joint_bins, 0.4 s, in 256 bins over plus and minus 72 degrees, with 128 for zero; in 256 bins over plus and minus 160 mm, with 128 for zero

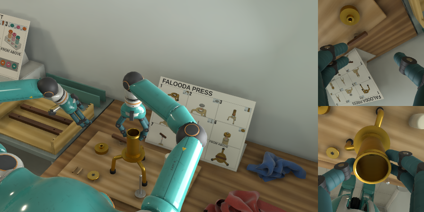R joints 116 29 -72 73 103 -97 139, 491 42 209, 0 1 -100, 35 -94 -1, 42, tips 0 -29 145, 12 29 146, -12 30 146. L joints 93 95 -67 122 -93 59 99, 510 276 203, 54 -20 -81, 64 73 25, 70, tips 0 44 145, 12 -43 147, -12 -43 147. Torso joints 459. Base. Camera -485 -483 1160, 74 32 -59, 43 -90 4

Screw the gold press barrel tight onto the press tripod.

128 128 128 127 128 128 127 90 128 102 138 128 148 134 128 149 134 128 128 128 128 128 128 128 141 128 128 128 128 128 128 128 128 128 128 128 128 128
